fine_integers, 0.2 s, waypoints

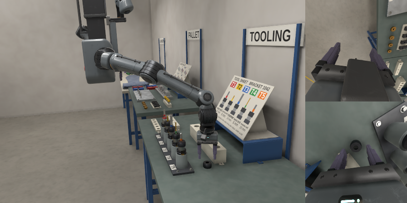R 489 -639 881, 0 0 -100, -93 36 0, 61. L 100 581 1108, 0 0 -100, 91 -41 0, 94. Base. Camera 69 -1670 1446, 15 96 -25, 98 -17 -5
48927,-63908,88076,-17798,25847,31,6062,9970,58141,110848,-26381,-17003,-56,9400,0,0,0

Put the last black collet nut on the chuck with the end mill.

48967,-63745,87415,-18246,25533,32,6062,9947,58077,110842,-26391,-17008,-49,9400,36,2,0
